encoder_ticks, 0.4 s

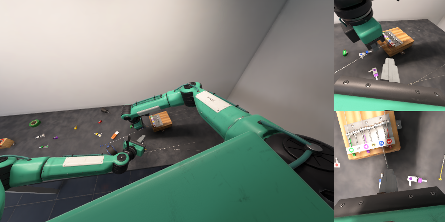R joints 69 9 -104 75 68 -87 -14, 567 -34 56, -1 -31 -95, -100 5 0, 0. L joints 63 32 -119 118 154 53 99, 460 -6 114, 65 -60 -47, -68 -73 0, 0. Torso joints 816. Base. Head -22 51. Camera 126 -27 760, 57 -24 -78, -38 -93 0
2838,2147,870,2905,2826,1058,1889,0,2764,2418,692,3395,3800,2648,3169,0,816,0,0,2048,1796,2633

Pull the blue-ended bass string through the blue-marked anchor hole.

2839,2198,883,2950,2825,1079,1884,0,2764,2418,692,3395,3800,2648,3169,0,816,0,0,2048,1796,2633
